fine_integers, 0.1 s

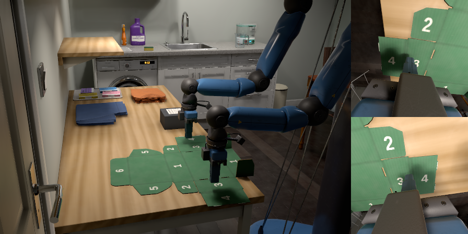R 545 -191 46, 0 0 -100, 4 -100 0, 0. L 547 187 46, 0 0 -100, -5 -100 0, 0. Base. Camera 880 1118 626, -19 -92 -34, -98 20 1
54520,-19080,4635,-31374,-653,30,0,54660,18748,4609,31393,-779,-66,0,0,0,0

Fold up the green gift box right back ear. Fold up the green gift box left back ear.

59665,-20423,3198,-31363,-1064,35,0,59774,20114,3172,31377,-1190,67,0,-12,-8,-1
